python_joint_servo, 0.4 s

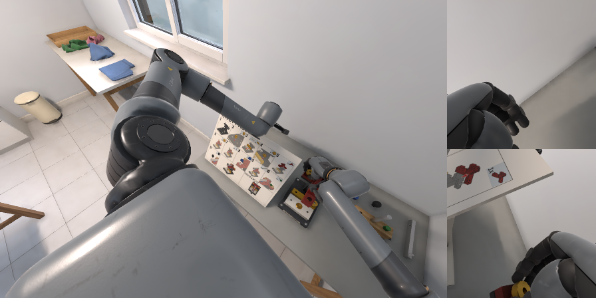R joints 40 31 -65 93 28 -42 19, 581 40 928, 19 1 -98, 59 80 12, 18, tips 17 28 123, 25 61 124, 6 64 125, -14 43 56. L joints 58 75 -89 111 31 -64 91, 575 321 976, -7 18 -98, -94 -34 0, 35, tips 16 -21 124, 26 -72 125, 6 -73 125, -13 -40 67. Torso joints 791. Base. Head 50 55. Camera 96 55 1535, 37 44 -82, 77 -64 0
right.servo_j([0.702, 0.544, -1.140, 1.623, 0.486, -0.729, 0.339])
right.gripper.move(0.018)
right.move_thumb(0.017, 0.028, 0.123)
right.move_index(0.025, 0.061, 0.124)
right.move_middle(0.006, 0.064, 0.125)
right.move_ring(-0.014, 0.043, 0.056)
left.servo_j([1.018, 1.308, -1.560, 1.936, 0.549, -1.110, 1.586])
left.gripper.move(0.035)
left.move_thumb(0.016, -0.021, 0.124)
left.move_index(0.026, -0.072, 0.125)
left.move_middle(0.006, -0.073, 0.125)
left.move_ring(-0.013, -0.040, 0.067)
torso.move(0.791)
base.move(0.000, 0.000, 0.000)
head.move(0.877, 0.959)

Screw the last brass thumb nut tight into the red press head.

right.servo_j([0.710, 0.559, -1.131, 1.652, 0.499, -0.751, 0.341])
right.gripper.move(0.003)
right.move_thumb(0.018, 0.043, 0.119)
right.move_index(0.025, 0.057, 0.123)
right.move_middle(0.006, 0.054, 0.120)
right.move_ring(-0.013, 0.043, 0.056)
left.servo_j([1.018, 1.311, -1.559, 1.941, 0.547, -1.112, 1.588])
left.gripper.move(0.034)
left.move_thumb(0.017, -0.022, 0.124)
